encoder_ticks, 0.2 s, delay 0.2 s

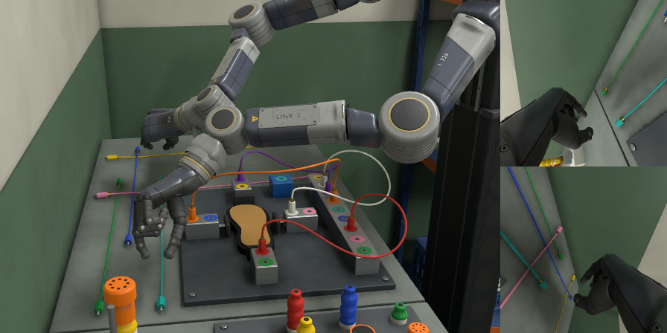R joints 28 66 -108 67 14 -89 61, 582 -314 102, -12 -74 -66, 96 -25 10, 12, tips 15 28 124, 15 65 125, 7 44 74, -10 40 66, -21 39 60. L joints 12 53 -65 50 -5 -56 27, 708 172 103, 22 55 -81, -96 25 -10, 11, tips 15 -28 124, 15 -66 125, 6 -43 74, -10 -41 66, -21 -39 60. Torso joints 681. Base. Camera 887 1005 593, -35 -86 -38, -92 38 0
2363,2799,814,2805,2208,1036,2746,12,15,28,124,15,65,125,7,44,74,-10,40,66,-21,39,60,2179,2653,1309,2616,1997,1408,2356,11,15,-28,124,15,-66,125,6,-43,74,-10,-41,66,-21,-39,60,681,0,0,2048

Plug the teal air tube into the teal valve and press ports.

2313,2721,797,2674,2173,1114,2794,11,15,27,124,15,66,125,7,44,74,-10,40,65,-21,40,59,2118,2628,1304,2463,1935,1522,2454,11,14,-28,124,15,-65,125,6,-43,74,-10,-41,66,-22,-39,60,681,0,0,2048
